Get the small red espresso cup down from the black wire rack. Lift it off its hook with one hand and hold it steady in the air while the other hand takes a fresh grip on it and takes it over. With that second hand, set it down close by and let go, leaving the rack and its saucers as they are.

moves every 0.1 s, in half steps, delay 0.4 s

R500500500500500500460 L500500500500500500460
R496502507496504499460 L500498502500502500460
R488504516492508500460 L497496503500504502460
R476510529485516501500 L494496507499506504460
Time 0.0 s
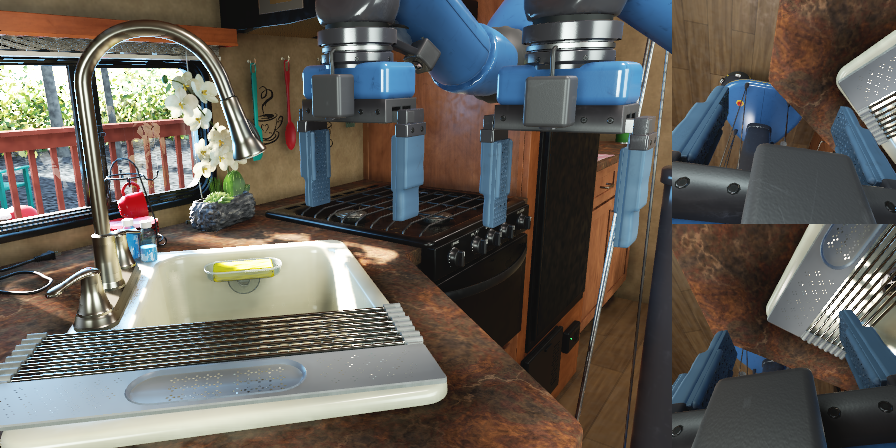C515 R502531377500600500423500564094e551497436 L542533359500600500423500564094e612494392

R467512541480522499460 L491498510499506504460
R464510553476524498460 L489496512499508504467
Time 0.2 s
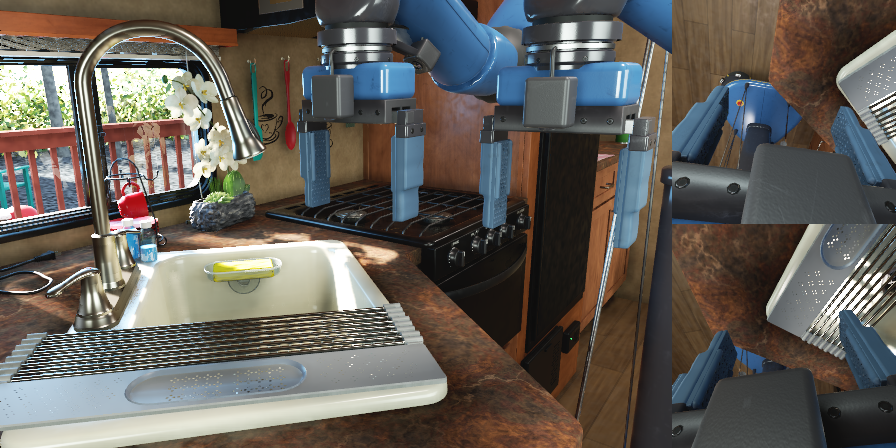C515 R502531377500600499424501565094e550497436 L542533359500600500423500564090e612494392

R465506557476526498469 L488496514497512503500
R469502560476528498500 L486496513497514503500
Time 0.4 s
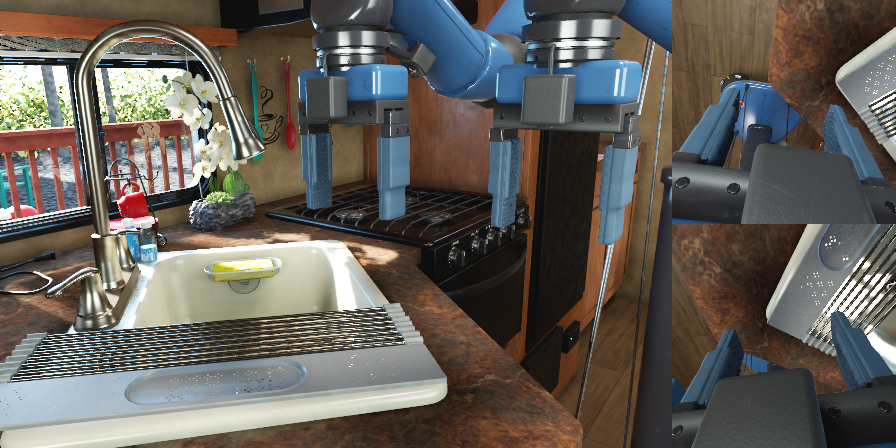C515 R500532379500600496426503567073e550499438 L542532359499600500424499565068e612494392

R472500565476528498500 L486494515499514506500
R477496569476526498500 L486492515499514506500
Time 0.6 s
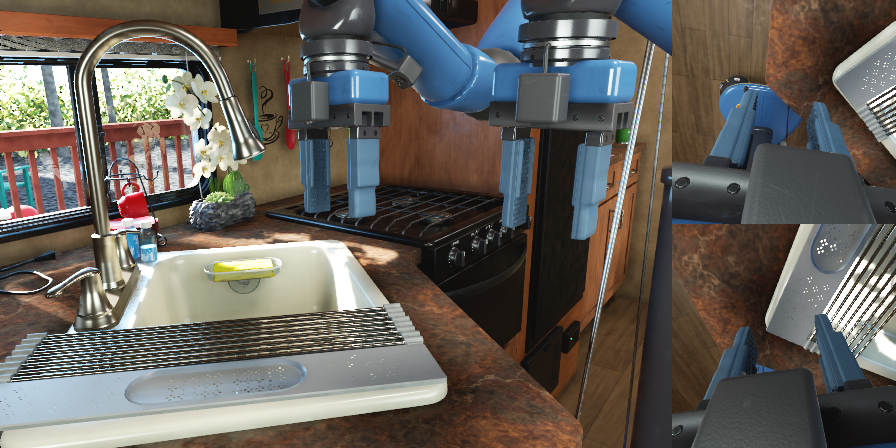C515 R496533384499599487432509573054e549503443 L540532360498600500426499567040e612494393

R479490571478526499500 L486494515497514505500
R482488576478528499500 L486494515497516505500
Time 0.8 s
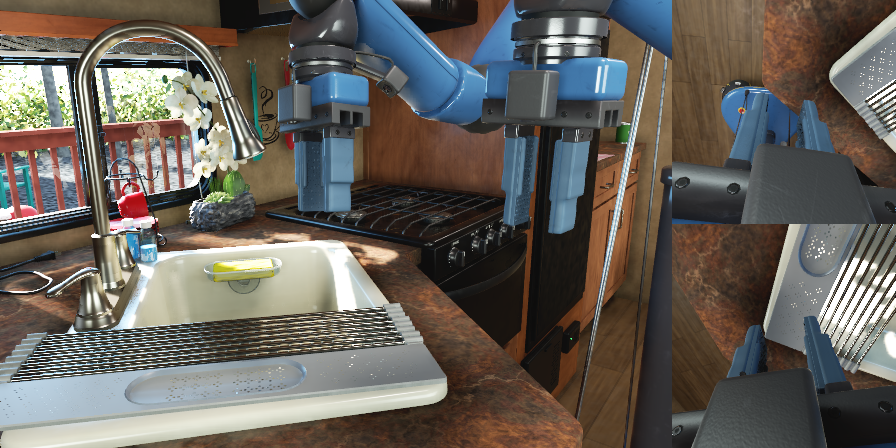C515 R492534391498597478440517579028e549508450 L539532362496600499429498571028e612495394

R485486579476528498500 L486494517499516506500
R489482580476528496500 L486492517498514508500
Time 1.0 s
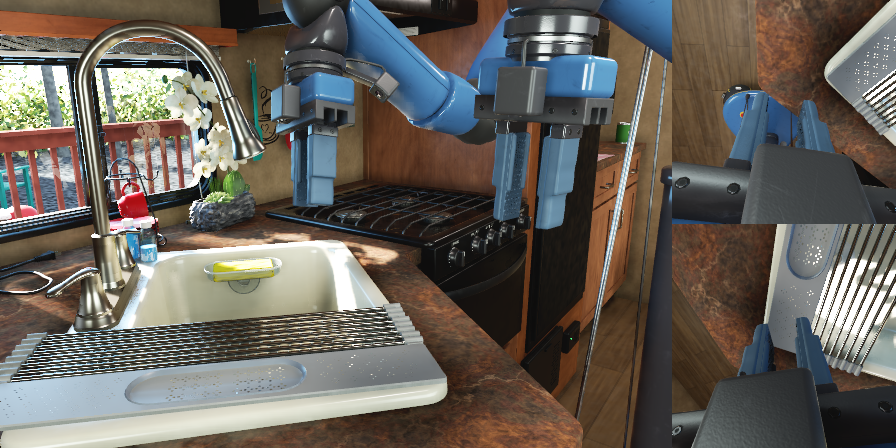C515 R489534400495594466451527583023e550515460 L537531364494600498435497576028e611495395

R492478583478528497500 L486492517496514507500
R496476583478528497500 L486494517497514505500
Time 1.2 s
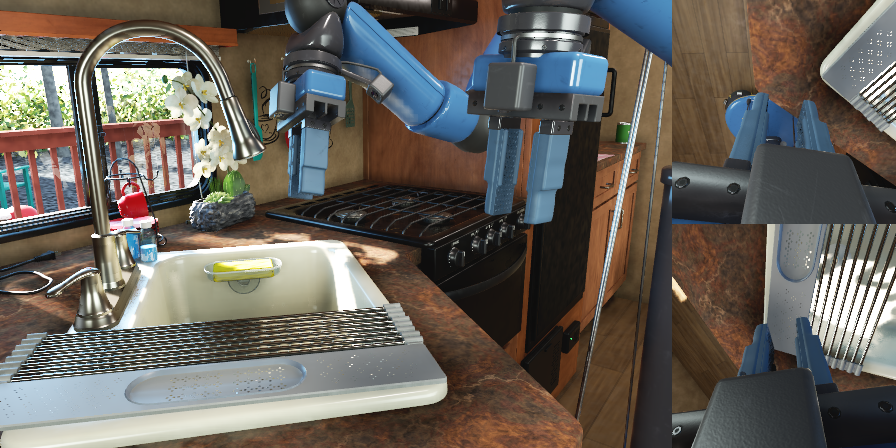C515 R487532409492591459461535585023e552519467 L535530366491600497439497579028e611495396

R500476584479528495500 L486492515497514505500
R502474585479528495500 L486492515497516505500
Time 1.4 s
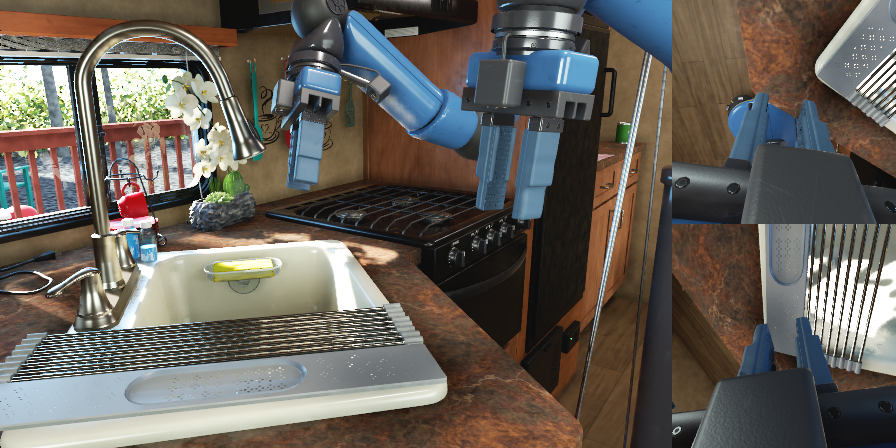C515 R486531415489588453468541585023e553520470 L534530367489599498443496582028e611495396

R502472583478528497500 L487492518497516505500
R500472582479528495500 L487492518497514505500
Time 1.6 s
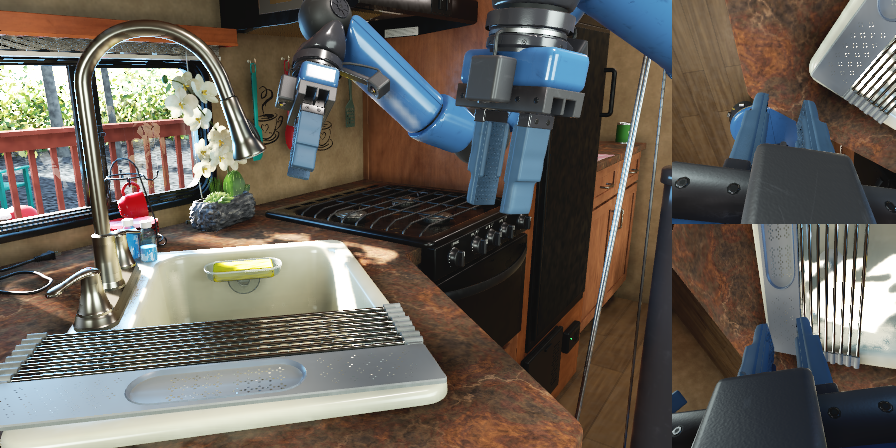C515 R485528425484583447478549584023e556523477 L532529369487599497448496585028e611496398

R499472580479528495500 L486492517496514507500
R496472577479528495500 L486492517496514507500
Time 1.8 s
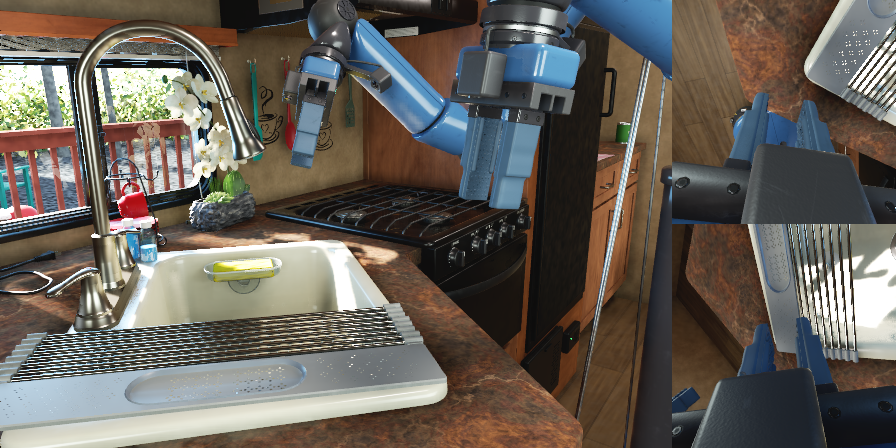C515 R485525437478578441491558581023e560527485 L530528371484599496454496589028e611496399

R492474574479528493500 L487494518497514505500
R486476573479528493500 L487494518497514505500
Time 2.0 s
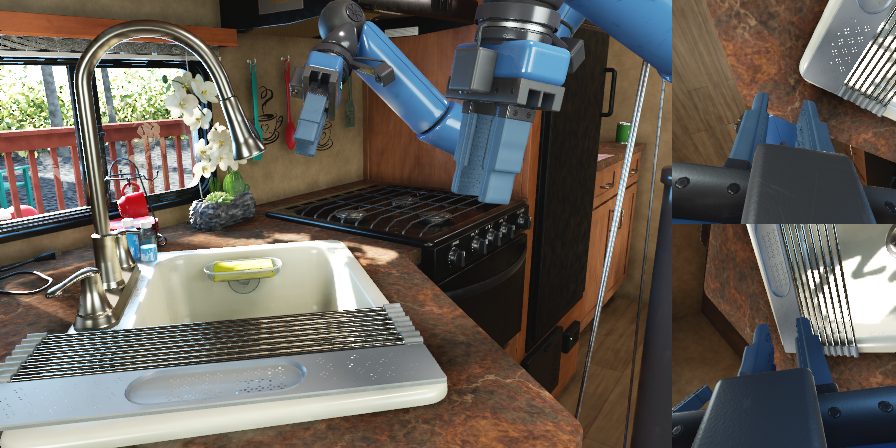C515 R485522444474574438498564577023e562528487 L529528373482598496458496591028e611496400

R481478569479530493500 L487492519497514505500
R474480566479530493500 L487492519497516505500
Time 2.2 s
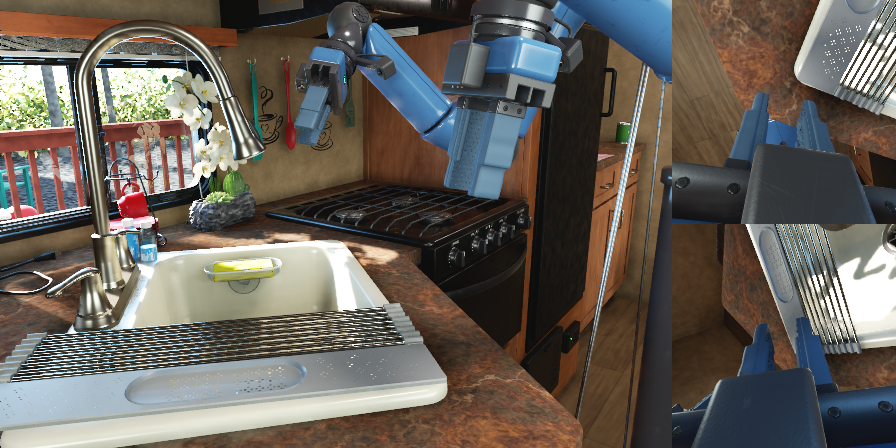C515 R485518455467568435510571569023e566529493 L527526375479598495465497594028e611497401

R468482562479528493500 L487492518497516505500
R463484561479528493500 L489492518497514505500
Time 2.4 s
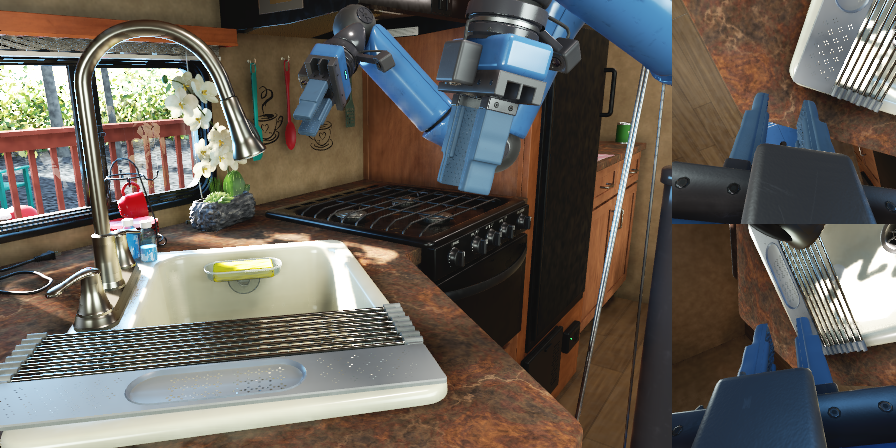C515 R483515463462564433519576562023e567530496 L526526377476597495470497595028e611497402

R455486559479528493500 L489490520496514507500
R448486559479528493500 L487490519496514507500
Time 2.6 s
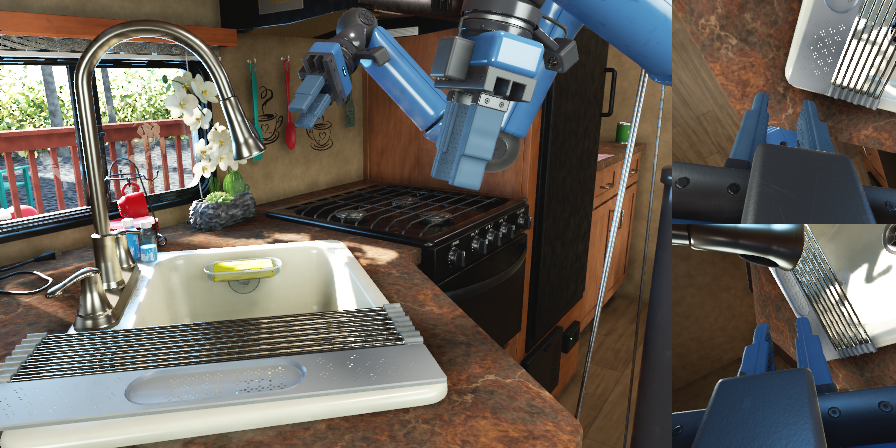C515 R481513471455559433528581552023e567530499 L524525379474596496476498597028e610498403

R445488559477528492500 L487490518497514505500
R441490556477528492500 L489490518495514505500
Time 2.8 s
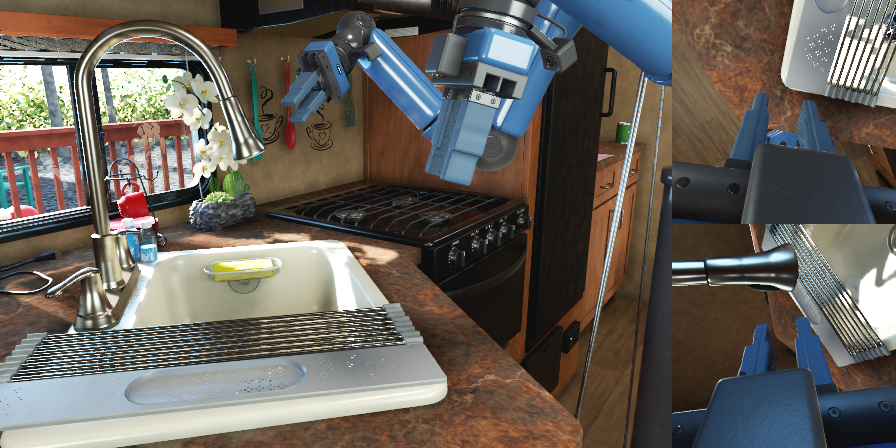C515 R477511478450555433536584542023e566529501 L523524381472596496481499598028e610498404

R437492555479528495500 L489490520494514507500
R433494554479530495500 L489492520496514507500
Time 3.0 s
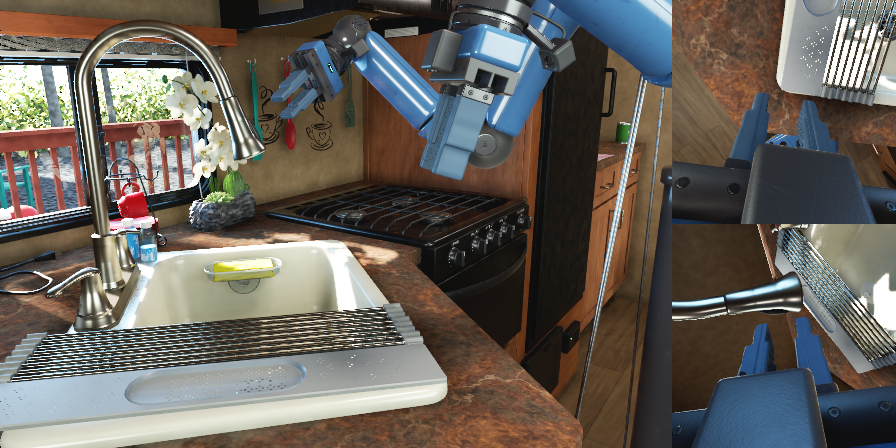C515 R471510484444551434542585531023e564528504 L521523383469595496487500599028e611499405

R431496553477530494500 L489492520497514505500
R428496552479528495500 L491490520495514505500
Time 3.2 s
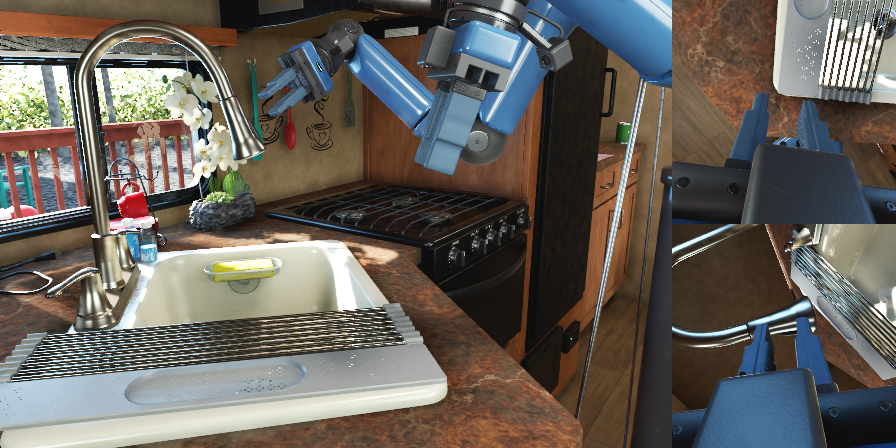C515 R464509491439547436547586518023e562527506 L520522385467594496493502600028e610499406

R426498552479528495500 L491490520495514505500
R424502549479530495500 L491490520495514505500
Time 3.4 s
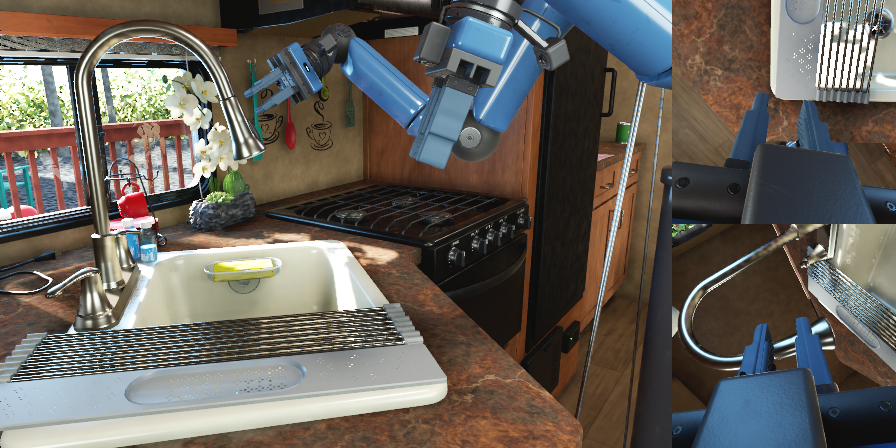C515 R457508497433543439551586505023e559525508 L519521388464593496498503600028e611499407

R422504549479530495500 L489490518494514507500
R421506547481530495500 L492492517496512507500
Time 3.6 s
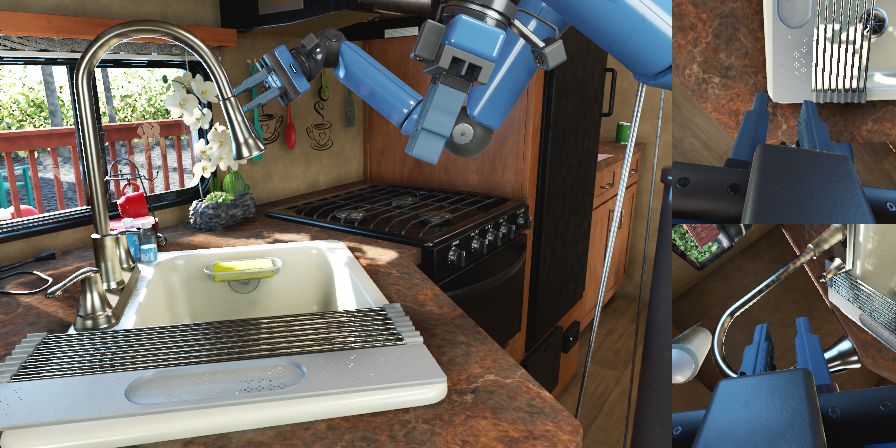C515 R449508503428539443552585492023e556523510 L518520390462592497503505600028e610499408

R419506544480532497500 L494492517497512505500
R422508541480532497500 L494492515497510503500
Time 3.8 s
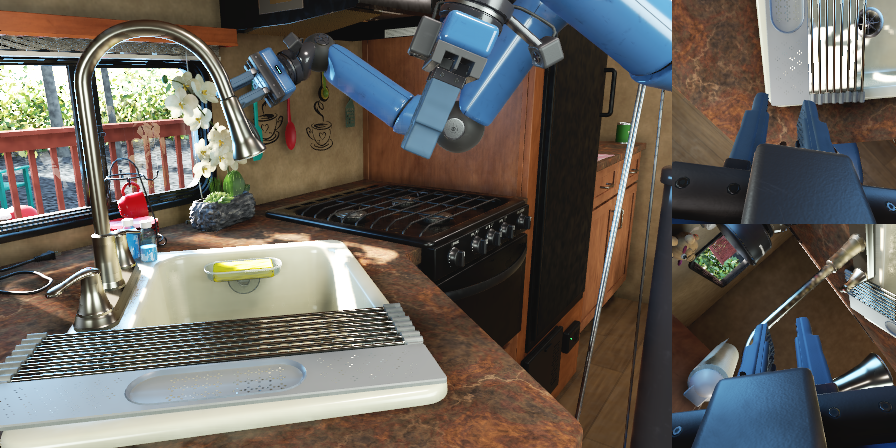C515 R442508507424537447553583482023e554522511 L517519392461592497507507599028e610500409

R425512537482530498500 L495494513497508503500
R438510528486524499500 L496494509497506503500
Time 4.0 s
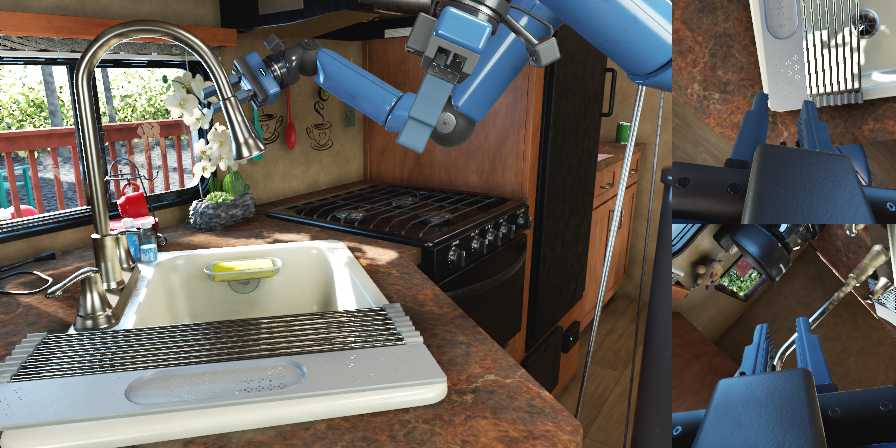C515 R433509513419534453552580469023e551520512 L516518394458591497512509599028e610500410

R456508518492518500500 L497496505498504501500
R475504510496512501500 L499496504
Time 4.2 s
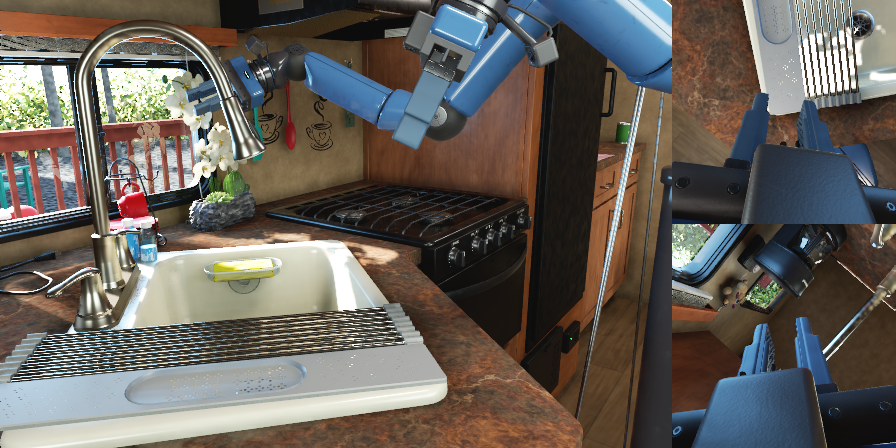C515 R422510519413531462547575454023e545515514 L515517396456590498517511598028e611500411

R491500502
hold
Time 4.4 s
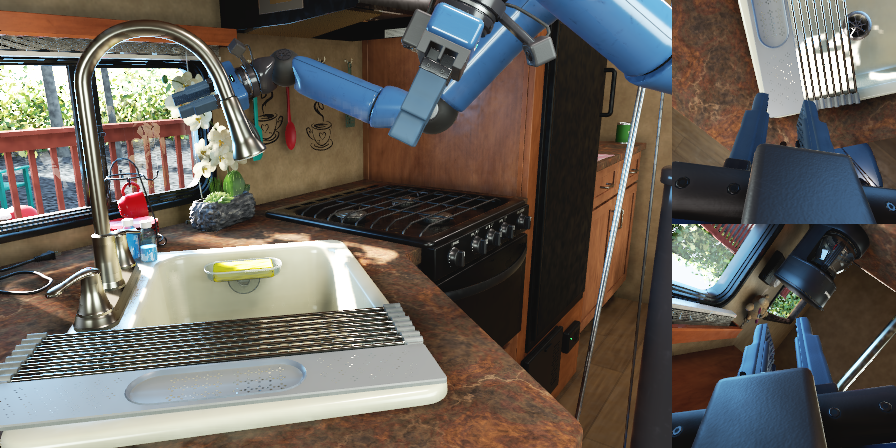C515 R415511523410530468543572445023e541512514 L514517397455589498520512597028e611501411

hold
hold
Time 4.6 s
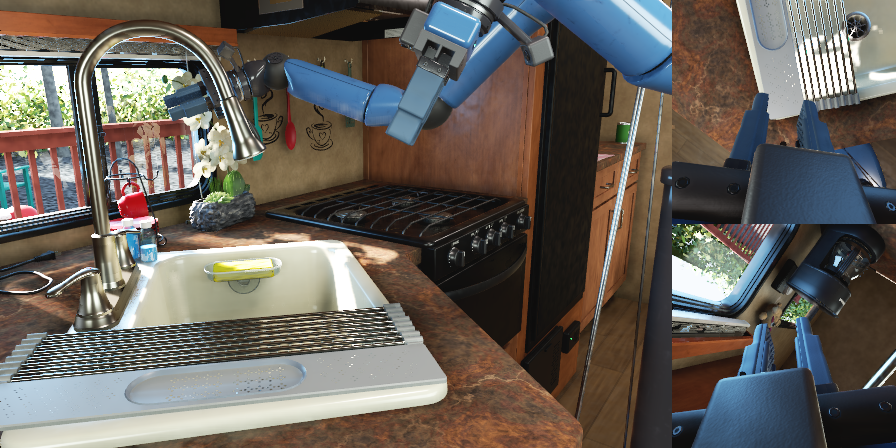C515 R412512524408529472540571442023e539511514 L514517398455589498520513597028e611500412

hold
R500502500 L500500500
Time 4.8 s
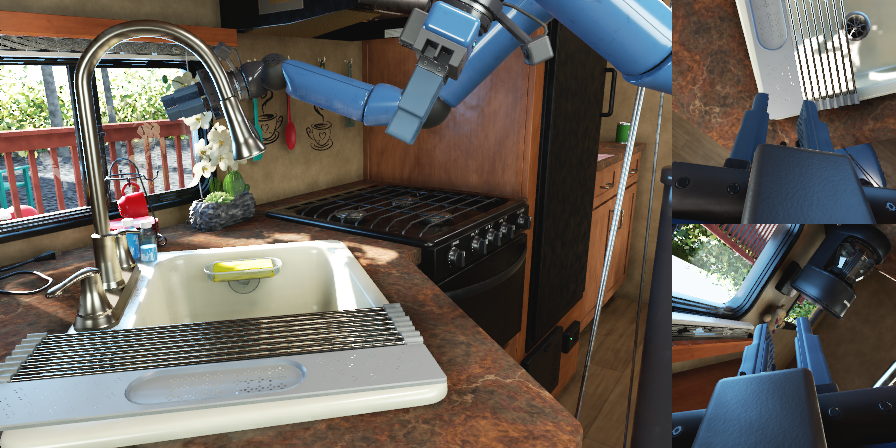C515 R412512524408529473540571442023e539511514 L514516398455589498520513597028e611500412

R500508500e500508500 L500508500e500508498
R502518500e500520500 L500520500e500520498
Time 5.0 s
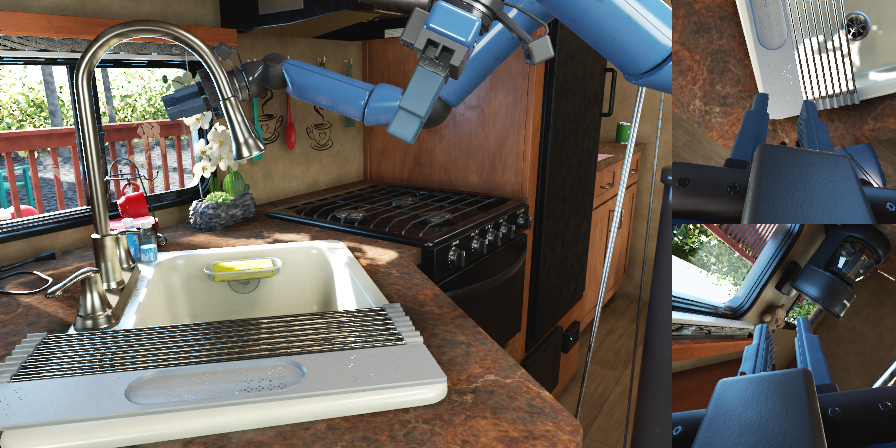C515 R412512524408529473540571442023e539511514 L514516398455589498520513597028e611500412

R502530500e500532500 L500530500e500534498
R500540500e500540500 L500540500e502542499
R498550500e500542500 L500550500e504546499
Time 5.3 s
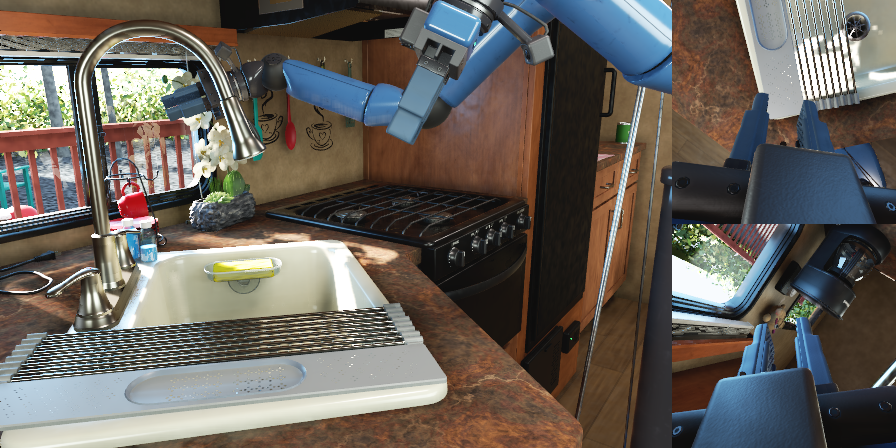C515 R412512524408529473540571442023e539511514 L514516398455589498520513597028e611500412

R500550500e500542500 L500552500e504546499
R500544500e500542500 L502544500e502544499
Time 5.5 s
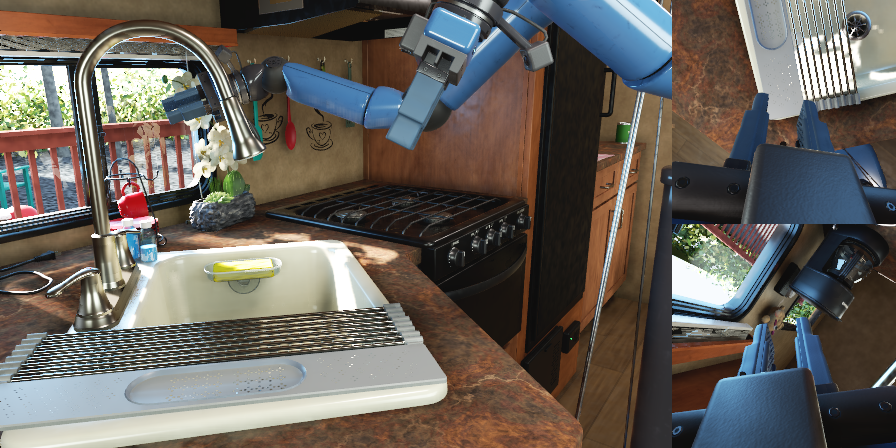C515 R412515524408529473540571442023e539515514 L514520398455589498520513597028e611505412

R502538500e500542500 L502538500e500542498
R502536500e500540500 L502538500e500542498
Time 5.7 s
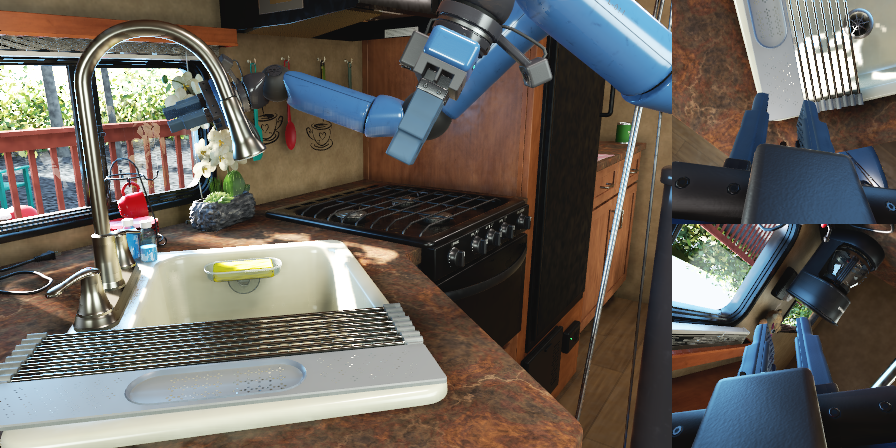C515 R412520524408529473540571442023e539520514 L514525398455589498520513597028e611510412

R500538500e500540500 L500538500e500540498
R500538500e500540500 L500540500e500542498
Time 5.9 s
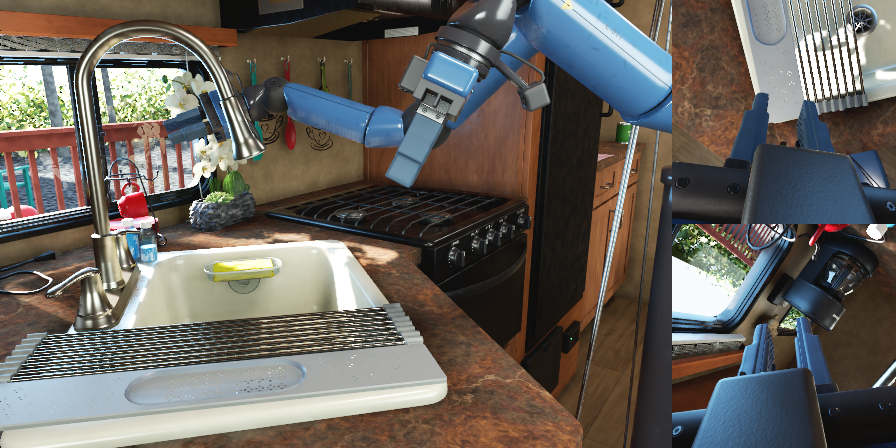C515 R412526524408529473540571442023e540525514 L514531398455589498520513597028e611515412

R500542498e500540500 L500542500e502542499
R500540500e500540500 L500540500e502542499
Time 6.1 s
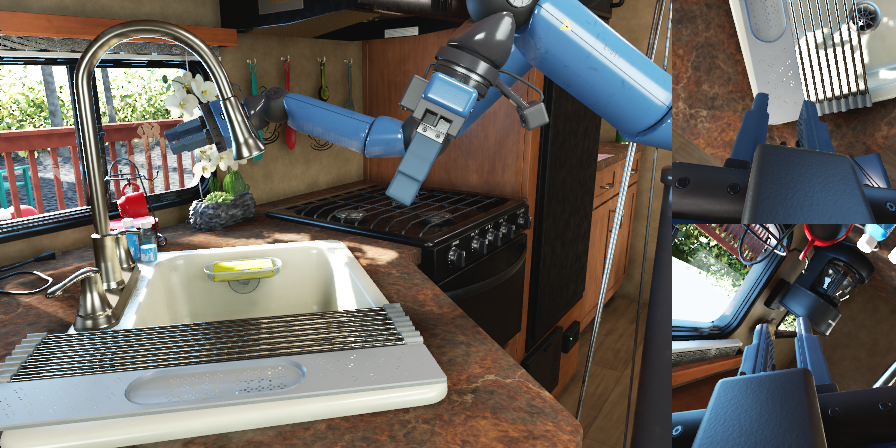C515 R412530524408529473540571442023e540529514 L514535398455589498520513597028e611519412

R502538500e500540500 L500538500e500542498
R502538500e500540500 L502538500e500542498
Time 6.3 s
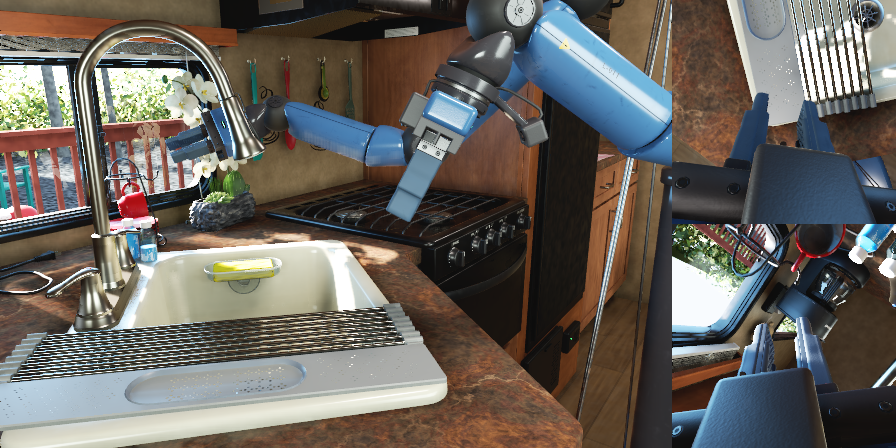C515 R412534524408529473540571442023e540532514 L514538398455589498520513597028e611522412

R500540500e500540500 L502538500e502542499
R500536500e498540500 L500538500e500540498
